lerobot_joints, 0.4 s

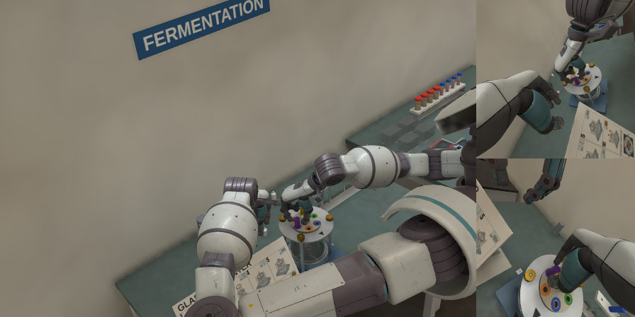R joints 64 27 -64 116 32 -85 47, 607 72 234, 1 -3 -100, 90 43 0, 16, tips 22 33 153, 23 83 155, 9 55 90. L joints 82 71 -71 122 82 -56 2, 580 243 332, 0 1 -100, -67 74 1, 30, tips 22 -33 153, 34 -84 155, 9 -83 154. Torso joints 542. Base. Camera -386 929 1378, 70 -46 -55, -61 -78 -12
{"right_j1.pos": 64.0, "right_j2.pos": 26.5, "right_j3.pos": -64.3, "right_j4.pos": 116.1, "right_j5.pos": 31.6, "right_j6.pos": -85.3, "right_j7.pos": 47.0, "right_grip.pos": 13, "right_thumb_x.pos": 21.8, "right_thumb_y.pos": 32.9, "right_thumb_z.pos": 152.9, "right_index_x.pos": 22.8, "right_index_y.pos": 83.3, "right_index_z.pos": 154.6, "right_middle_x.pos": 9.0, "right_middle_y.pos": 54.6, "right_middle_z.pos": 89.5, "left_j1.pos": 81.7, "left_j2.pos": 71.2, "left_j3.pos": -71.1, "left_j4.pos": 121.9, "left_j5.pos": 82.0, "left_j6.pos": -55.9, "left_j7.pos": 2.2, "left_grip.pos": 26, "left_thumb_x.pos": 21.5, "left_thumb_y.pos": -32.7, "left_thumb_z.pos": 153.3, "left_index_x.pos": 34.1, "left_index_y.pos": -83.5, "left_index_z.pos": 154.6, "left_middle_x.pos": 9.4, "left_middle_y.pos": -83.5, "left_middle_z.pos": 154.1, "t1.pos": 542.5, "forward.pos": 0.0, "left.pos": 0.0, "turn_left.pos": 0.0}

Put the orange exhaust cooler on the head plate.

{"right_j1.pos": 64.6, "right_j2.pos": 26.4, "right_j3.pos": -63.9, "right_j4.pos": 116.5, "right_j5.pos": 32.3, "right_j6.pos": -86.2, "right_j7.pos": 47.0, "right_grip.pos": 13, "right_thumb_x.pos": 21.5, "right_thumb_y.pos": 32.7, "right_thumb_z.pos": 153.0, "right_index_x.pos": 22.7, "right_index_y.pos": 83.2, "right_index_z.pos": 154.6, "right_middle_x.pos": 8.2, "right_middle_y.pos": 54.5, "right_middle_z.pos": 92.8, "left_j1.pos": 81.7, "left_j2.pos": 71.2, "left_j3.pos": -71.1, "left_j4.pos": 121.9, "left_j5.pos": 82.0, "left_j6.pos": -55.9, "left_j7.pos": 2.2, "left_grip.pos": 26, "left_thumb_x.pos": 21.3, "left_thumb_y.pos": -32.5, "left_thumb_z.pos": 153.3, "left_index_x.pos": 33.3, "left_index_y.pos": -84.0, "left_index_z.pos": 155.1, "left_middle_x.pos": 8.8, "left_middle_y.pos": -83.4, "left_middle_z.pos": 153.8, "t1.pos": 542.5, "forward.pos": 0.0, "left.pos": -0.1, "turn_left.pos": 0.0}
